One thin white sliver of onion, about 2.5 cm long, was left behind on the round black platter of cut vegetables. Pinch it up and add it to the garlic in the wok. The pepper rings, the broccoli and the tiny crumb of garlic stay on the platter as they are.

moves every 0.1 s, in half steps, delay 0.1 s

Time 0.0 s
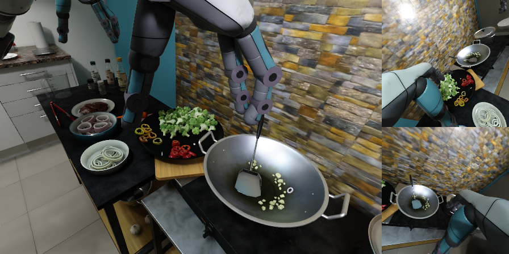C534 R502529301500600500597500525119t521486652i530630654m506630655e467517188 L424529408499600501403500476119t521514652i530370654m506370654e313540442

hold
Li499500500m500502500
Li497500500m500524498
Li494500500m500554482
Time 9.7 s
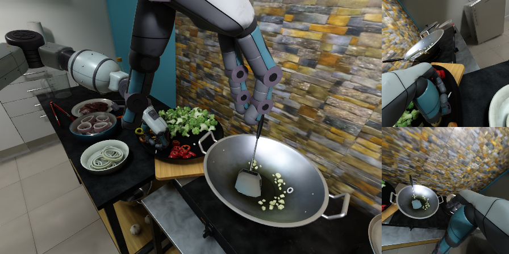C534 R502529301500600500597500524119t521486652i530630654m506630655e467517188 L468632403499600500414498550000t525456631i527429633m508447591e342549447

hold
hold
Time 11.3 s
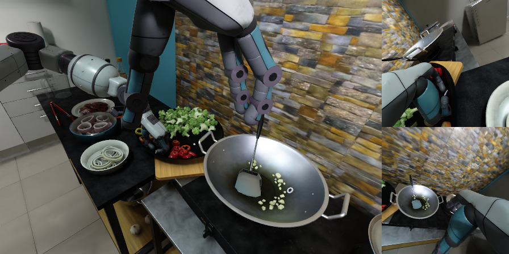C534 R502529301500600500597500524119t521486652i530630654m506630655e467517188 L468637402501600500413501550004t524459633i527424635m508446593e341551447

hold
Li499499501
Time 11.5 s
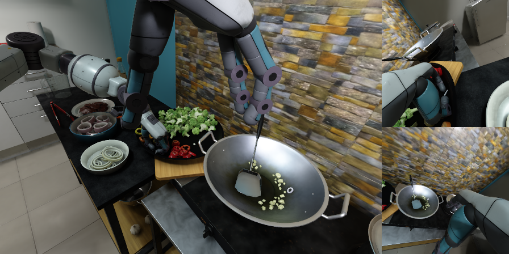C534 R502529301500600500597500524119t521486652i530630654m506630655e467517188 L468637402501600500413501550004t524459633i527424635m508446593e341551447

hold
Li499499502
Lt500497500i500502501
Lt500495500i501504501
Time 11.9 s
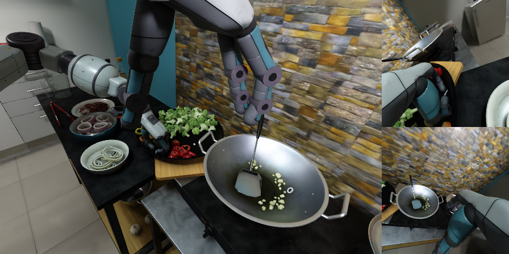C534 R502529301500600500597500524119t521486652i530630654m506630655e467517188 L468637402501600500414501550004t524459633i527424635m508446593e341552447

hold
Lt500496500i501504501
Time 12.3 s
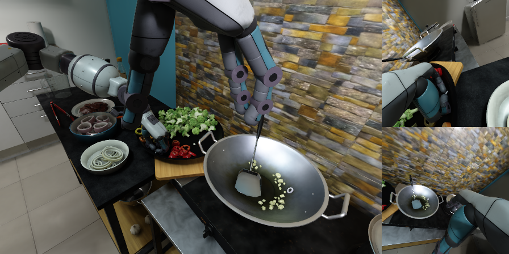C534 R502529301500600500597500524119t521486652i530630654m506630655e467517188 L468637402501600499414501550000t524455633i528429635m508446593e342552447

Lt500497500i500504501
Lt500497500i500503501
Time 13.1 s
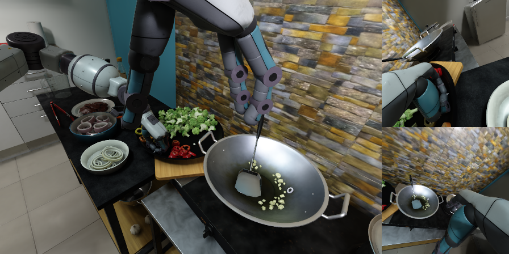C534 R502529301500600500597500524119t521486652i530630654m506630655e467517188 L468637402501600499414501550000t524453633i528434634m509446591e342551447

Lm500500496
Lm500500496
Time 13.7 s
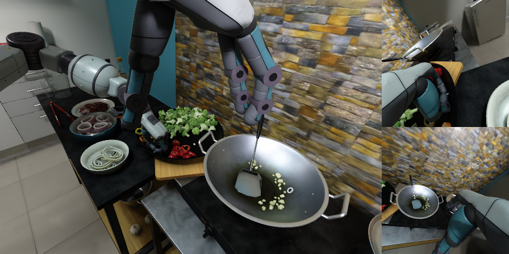C534 R502529301500600500597500524119t521486652i530630654m506630655e467517188 L468637402501600500414501550000t524453633i528434634m509446584e342551447

Lm500499497
L499508502
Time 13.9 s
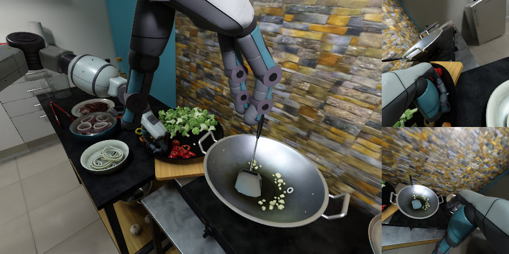C534 R502529301500600500597500524119t521486652i530630654m506630655e467517188 L468637402501600500414501550000t524452633i528434634m509446581e342552447

hold
L500500500i501507497m500499498
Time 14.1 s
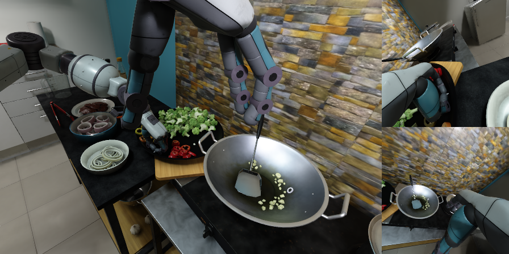C534 R502529301500600500597500524119t521486652i530630654m506630655e467517188 L468637402501600500414501550000t524452633i528434634m509445580e342552447

hold
L499498502
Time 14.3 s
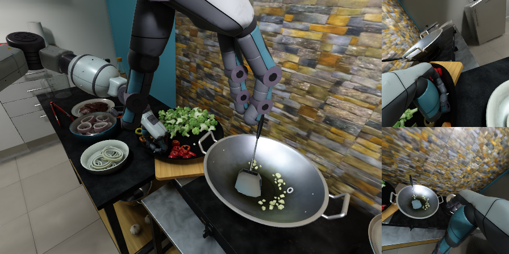C534 R502529301500600500597500524119t521486652i530630654m506630655e467517188 L468637402501600500414501550000t524452633i528434635m509445579e342551447

L497492501
L499486502
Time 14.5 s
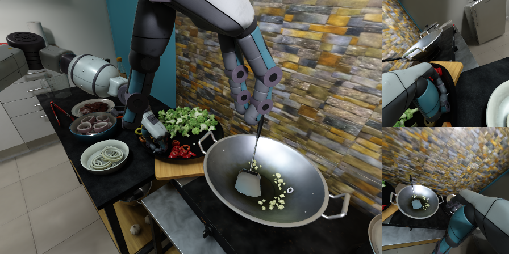C534 R503529301500600500597500524119t521486652i530630654m506630655e467517188 L468636402500600500414501550000t524453633i528434635m509444578e341551447

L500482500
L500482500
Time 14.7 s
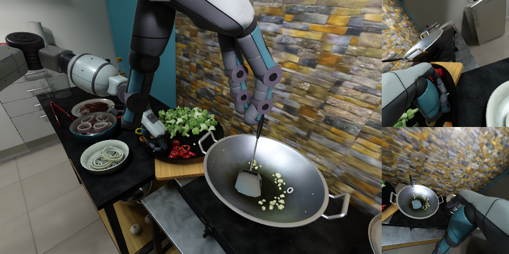C534 R502529301500600500597500524119t521486652i530630654m506630655e467517188 L468635402501600500414501550000t524453633i528434635m509444578e341552447

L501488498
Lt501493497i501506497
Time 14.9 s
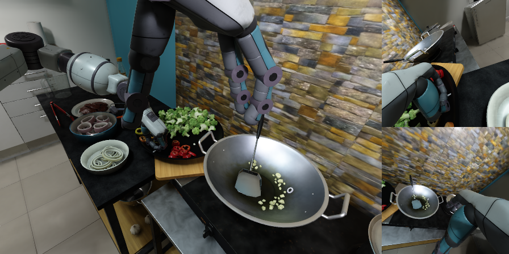C534 R502529301500600500597500524119t521486652i530630654m506630655e467517188 L468633402501600500414501550000t524451632i528436634m509444578e340551447

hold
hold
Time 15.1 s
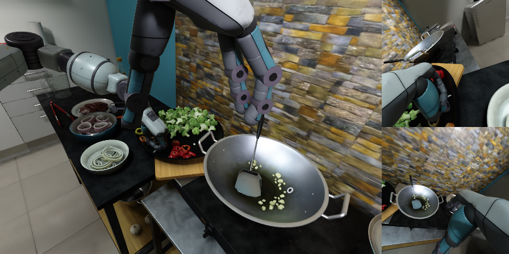C534 R502529301500600500597500524119t521486652i530630654m506630655e467517188 L468633402501600500414501550000t524451632i528436634m509444578e341551447

hold
L499502502t501494498i501504498m500500501
L499504502500498500500t501500499i500498500m500501506
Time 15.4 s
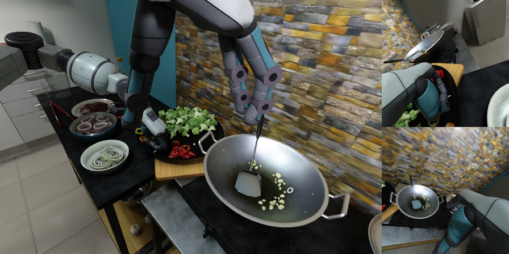C534 R502529301500600500597500524119t521486652i530630654m506630655e467517188 L468633402501600500414501550000t524451632i528436634m509444578e341551447

L501508503t500506500i499492501m500502510
L502508501t500509501i499489501m500500508
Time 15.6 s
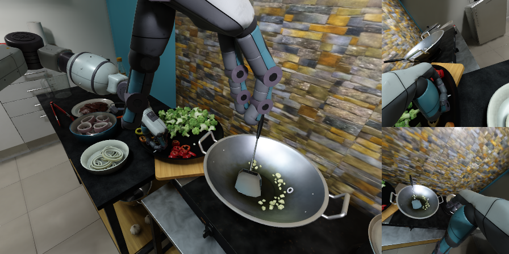C534 R502529301500600500597500524119t521486652i530630654m506630655e467517188 L468633402501600499413501550000t524451632i528434634m509445582e340551447

Lt500507501i499492501m500500508
Lm500500506
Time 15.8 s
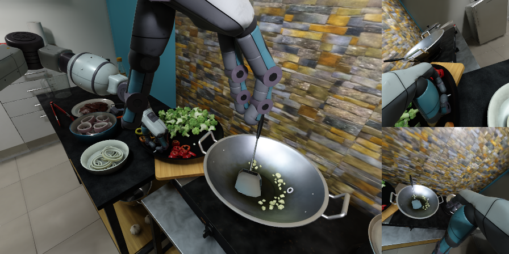C534 R502529301500600500597500524119t521486652i530630654m506630655e467517188 L468634403501600500413501550000t524457633i527427635m509446587e341551447

hold
Lm500500502
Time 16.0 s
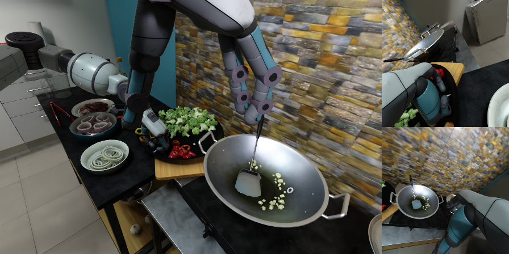C534 R503529301500600500597500524119t521486652i530630654m506630655e467517188 L468634402501600500413501550003t524458633i527425635m509446592e341551447

hold
L500502500
L500504500
L500508500
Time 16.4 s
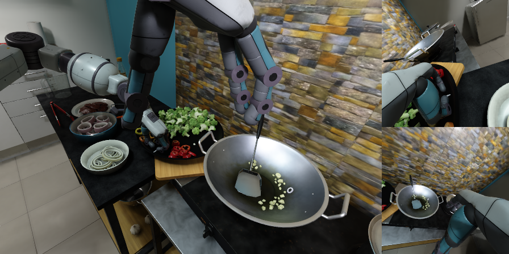C534 R502529301500600500597500524119t521486652i530630654m506630655e467517188 L468634402501600500413501550003t524459633i527425635m509446593e341551447

L500508500
L500508500
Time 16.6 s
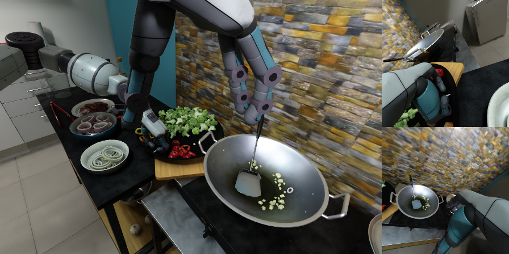C534 R502529301500600500597500524119t521486652i530630654m506630655e467517188 L468635402501600500413501550003t524459633i527425635m509446593e341551447

L500506500
L500506500
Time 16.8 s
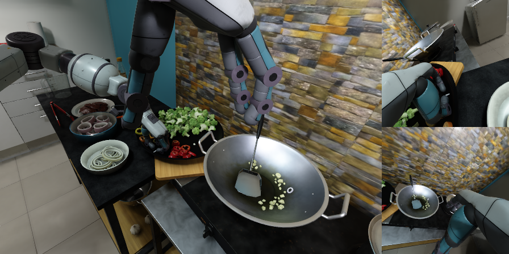C534 R502529301500600500597500524119t521486652i530630654m506630655e467517188 L468636402500600500413501550003t524459633i527425635m509446593e341551447

L500506500
L500508500
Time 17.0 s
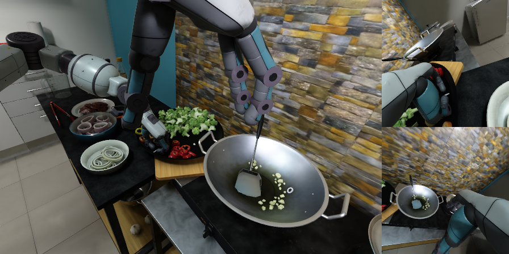C534 R502529301500600500597500524119t521486652i530630654m506630655e467517188 L468636402501600500413501550003t524459633i527425635m509446593e341551447

L500508500
Li499499501
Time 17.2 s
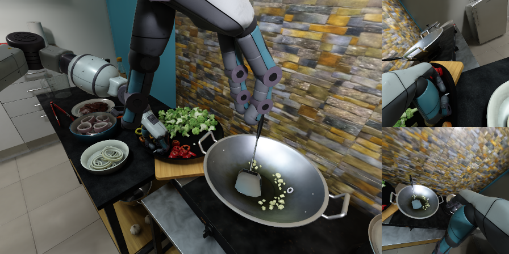C534 R502529301500600500597500524119t521486652i530630654m506630655e467517188 L468637402501600500413501550003t524459633i527425635m509446593e341551447

hold
hold
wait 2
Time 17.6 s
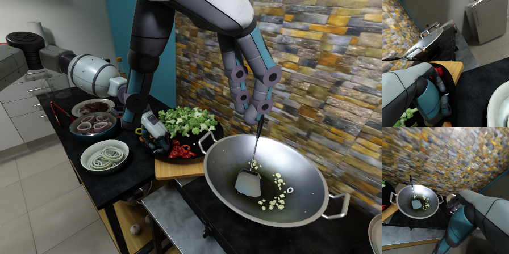C534 R502529301500600500597500524119t521486652i530630654m506630655e467517188 L468637402501600500413501550003t524459633i527426635m509446593e342551447

Lt500497500i500502501
Lt500495500i500504501
hold
L497508501t500496501i500504501
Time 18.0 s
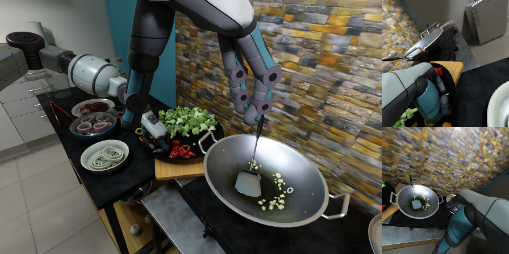C534 R502529301500600500597500524119t521486652i530630654m506630655e467517188 L468637402501600499413501550000t524456633i527427635m509446593e342551447

L497508501i500504501
Lt500497500i500504501
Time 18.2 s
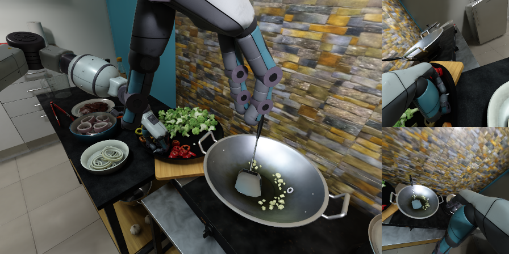C534 R502529301500600500597500524119t521486652i530630654m506630655e467517188 L468637402501600499413501550000t524454633i527430634m509446593e342551447

Lt500497500i500504501
Lt500496500
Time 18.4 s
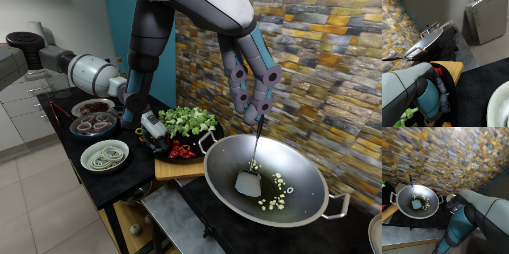C534 R502529301500600500597500524119t521486652i530630654m506630655e467517188 L468637402501600500413501550000t524452633i528433635m509446593e342551447

Lt500500499i500501500
L499508502t501496497i501503498m500500497
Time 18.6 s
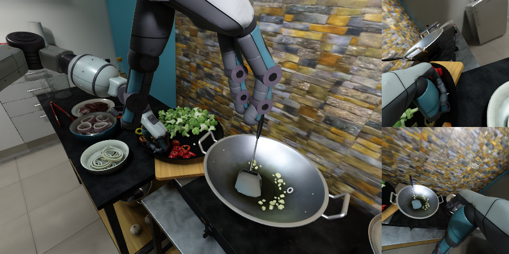C534 R502529301500600500597500524119t521486652i530630654m506630655e467517188 L468637402501600500413501550000t524452634i528434635m509446593e342551447

Lt501493496i501506497m500501496
Li501506497
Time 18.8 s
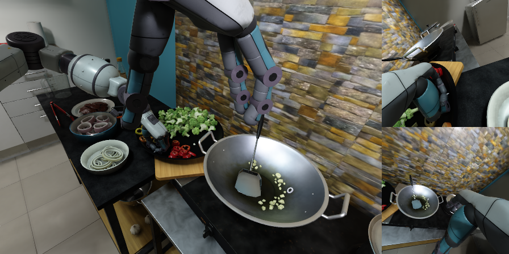C534 R502529301500600500597500524119t521486652i530630654m506630655e467517188 L468637402501600500413501550000t524452633i528434635m509446592e342551447

Lt501492496m500500496
Li501507497m500500496
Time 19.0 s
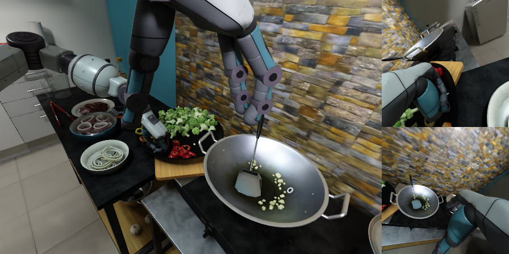C534 R502529301500600500597500524119t521486652i530630654m506630655e467517188 L468637402501600500413501550000t524452633i528434634m509447589e342551447

Lm500500496
Lm500500496
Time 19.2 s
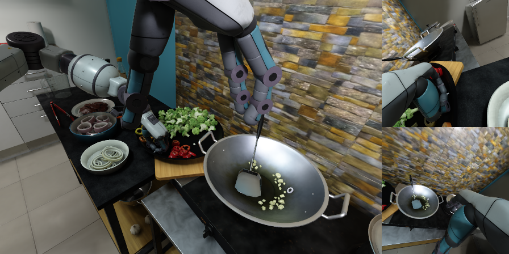C534 R502529301500600500597500524119t521486652i530630654m506630655e467517188 L468637402501600500413501550000t524452633i528434634m509446587e342551447

L497508501
Lm500500496
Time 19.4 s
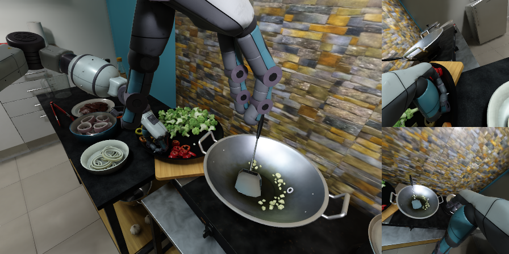C534 R502529301500600500597500524119t521486652i530630654m506630655e467517188 L468637402501600500413501550000t524452633i528434635m509446585e342551447

hold
Lm500499497
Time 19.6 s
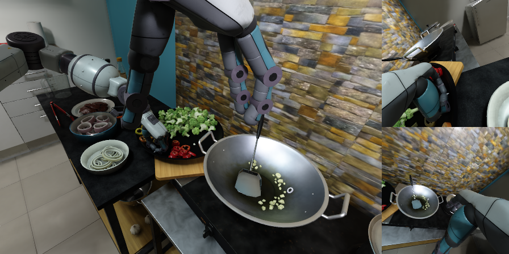C534 R502529301500600500597500524119t521486652i530630654m506630655e467517188 L468637402501600500413501550000t524452633i528434635m509446583e342551447

hold
hold
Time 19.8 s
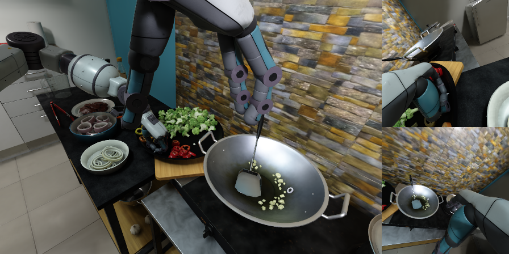C534 R502529301500600500597500524119t521486652i530630654m506630655e467517188 L468637402501600500413501550000t524452633i528434635m509446581e342551447

Lm500499499
L500500500
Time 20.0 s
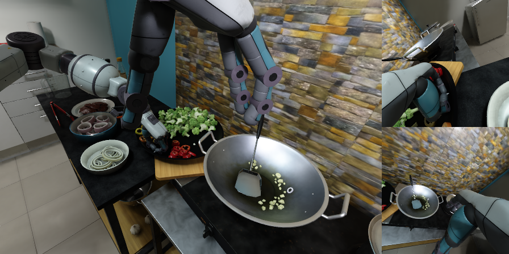C534 R502529301500600500597500524119t521486652i530630654m506630655e467517188 L468637402501600500413501550000t524452633i528434635m509445580e342551447

L499500502
L499496502
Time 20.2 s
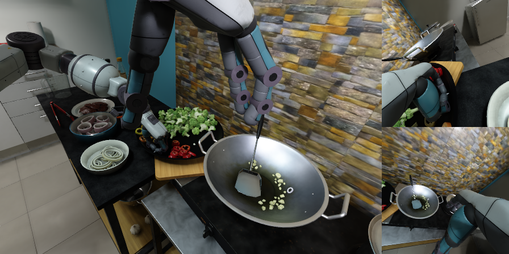C534 R502529301500600500597500524119t521486652i530630654m506630655e467517188 L468637402501600500413501550000t524452633i528434635m509445579e342551447

L497490501
L498484499
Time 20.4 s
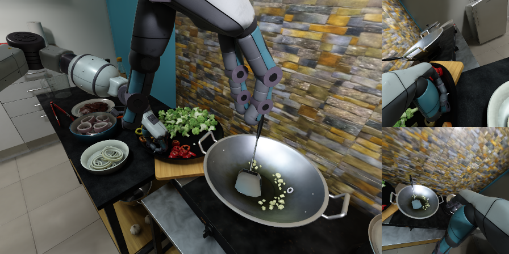C534 R503529301500600500597500524119t521486652i530630654m506630655e467517188 L468636403500600500413501550000t524452633i528434635m509445579e341551447

L501480498
L501484498
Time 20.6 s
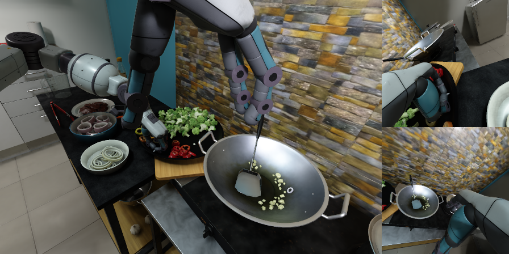C534 R502529301500600500597500524119t521486652i530630654m506630655e467517188 L468635402501600500413501550000t524452633i528434635m509445579e341551447

L500490500
hold
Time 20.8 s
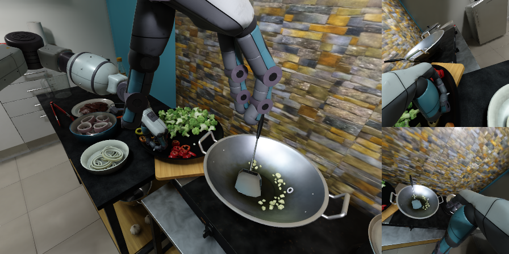C534 R502529301500600500597500524119t521486652i530630654m506630655e467517188 L468633402501600500413501550000t524452633i528434635m509445579e341551447

hold
hold
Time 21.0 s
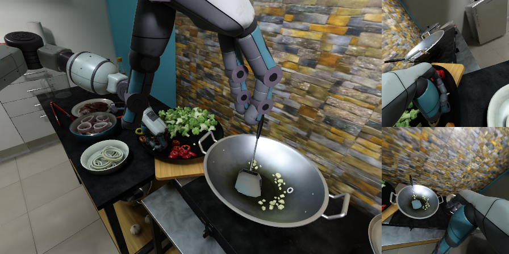C534 R503529301500600500597500524119t521486652i530630654m506630655e467517188 L468633402501600500413501550000t524452633i528434635m509445579e340551447

hold
L505488494
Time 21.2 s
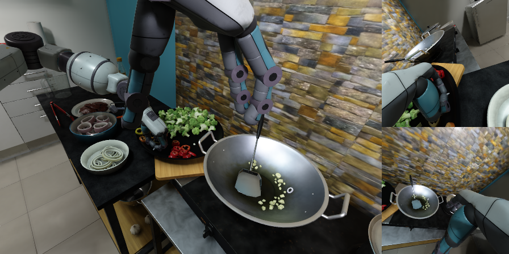C534 R502529301500600500597500524119t521486652i530630654m506630655e467517188 L468633402501600500413501550000t524452633i528434635m509445579e340551447

L508472486
L516454479
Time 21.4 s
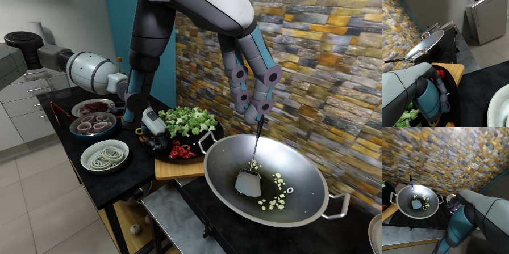C534 R502529301500600500597500524119t521486652i530630654m506630655e467517188 L468632402501600500413501550000t524452633i528434635m509445579e341551447

L521446472499498497500
L533436466497496497500
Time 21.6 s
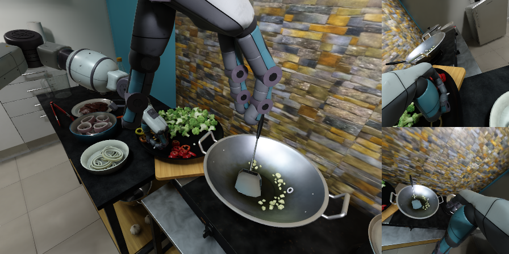C534 R502529301500600500597500524119t521486652i530630654m506630655e467517188 L469628400501600500413501550000t524452633i528434635m509445579e342548446

L542430460495494496500
L560426455495492496500
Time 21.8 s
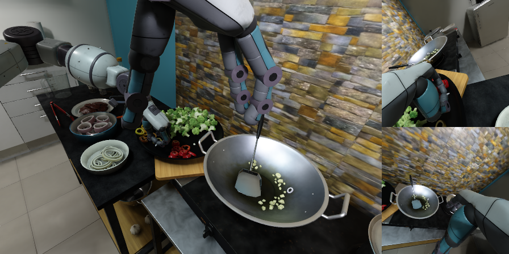C534 R502529301500600500597500524119t521486652i530630654m506630655e467517188 L472622397502600499413502549000t524452633i528434635m509445579e344545446

L571430449496490494500
L584438446494490493500
